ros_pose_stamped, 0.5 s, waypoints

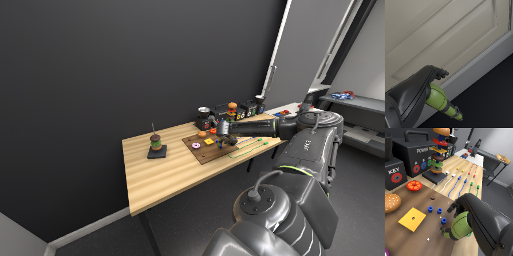R 325 -648 43, 33 -11 -94, -27 -96 1, 27, tips 15 16 124, 15 73 126, 7 43 74, -10 41 66, -21 39 59. L 453 288 475, 96 -25 12, -23 -96 -16, 96, tips 15 12 123, 21 -106 124, 4 -106 125, -13 -107 122, -28 -104 102. Base. Head -50 31. Camera 78 -71 519, 55 -66 -52, -77 -64 0
right_pose: {position: {x: 0.3247, y: -0.6485, z: 0.0435}, orientation: {x: 0.976, y: -0.132, z: 0.172, w: 0.031}}
right_gripper: {position: 0.0268}
right_thumb: {thumb_x: 0.0151, thumb_y: 0.0164, thumb_z: 0.1244}
right_index: {index_x: 0.0150, index_y: 0.0734, index_z: 0.1255}
right_middle: {middle_x: 0.0066, middle_y: 0.0431, middle_z: 0.0739}
right_ring: {ring_x: -0.0097, ring_y: 0.0407, ring_z: 0.0655}
right_little: {little_x: -0.0215, little_y: 0.0395, little_z: 0.0594}
left_pose: {position: {x: 0.4531, y: 0.2882, z: 0.4750}, orientation: {x: 0.649, y: -0.137, z: 0.748, w: 0.038}}
left_gripper: {position: 0.0960}
left_thumb: {thumb_x: 0.0150, thumb_y: 0.0120, thumb_z: 0.1231}
left_index: {index_x: 0.0211, index_y: -0.1057, index_z: 0.1242}
left_middle: {middle_x: 0.0040, middle_y: -0.1062, middle_z: 0.1253}
left_ring: {ring_x: -0.0126, ring_y: -0.1069, ring_z: 0.1215}
left_little: {little_x: -0.0282, little_y: -0.1044, little_z: 0.1022}
base: {forward: 0.0000, left: 0.0000, turn_left: 0.000}
head: {pan: -0.877, tilt: 0.543}

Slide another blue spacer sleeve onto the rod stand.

right_pose: {position: {x: 0.3276, y: -0.6487, z: 0.0295}, orientation: {x: 0.976, y: -0.132, z: 0.173, w: 0.031}}
right_gripper: {position: 0.0140}
right_thumb: {thumb_x: 0.0152, thumb_y: 0.0248, thumb_z: 0.1244}
right_index: {index_x: 0.0151, index_y: 0.0620, index_z: 0.1256}
right_middle: {middle_x: 0.0066, middle_y: 0.0436, middle_z: 0.0733}
right_ring: {ring_x: -0.0097, ring_y: 0.0407, ring_z: 0.0651}
right_little: {little_x: -0.0215, little_y: 0.0395, little_z: 0.0592}
left_pose: {position: {x: 0.4534, y: 0.2884, z: 0.4747}, orientation: {x: 0.649, y: -0.136, z: 0.748, w: 0.038}}
base: {forward: 0.0000, left: -0.0001, turn_left: 0.000}
head: {pan: -0.875, tilt: 0.544}
